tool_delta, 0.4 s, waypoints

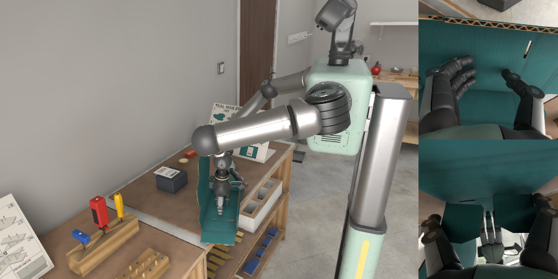R 51 797 1226, -8 68 -73, 99 -3 -14, 126, tips 0 -95 132, 23 82 142, 0 88 138, -23 103 128. L 26 805 1086, -4 100 2, -14 1 -99, 47, tips 0 34 144, 23 -36 145, 0 -30 146, -23 -30 146. Base. Camera 1654, -1 40 92, 100 3 0

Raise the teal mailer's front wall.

R493500498503503499500t500510506i500498500m500493504r500497502 L501502511500499501485t500495500i500504501m500500500r500500500 B500500500
